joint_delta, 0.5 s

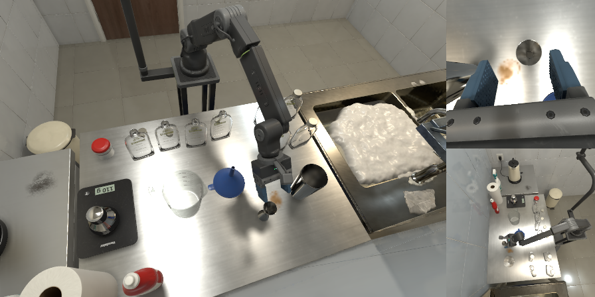R joints -12 45 72 -10 24 -166, 663 81 153, 64 7 -77, 11 -99 0, 66. Camera 829 -180 770, -47 22 -86, 29 95 9

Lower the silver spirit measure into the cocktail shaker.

R497542456497502503460
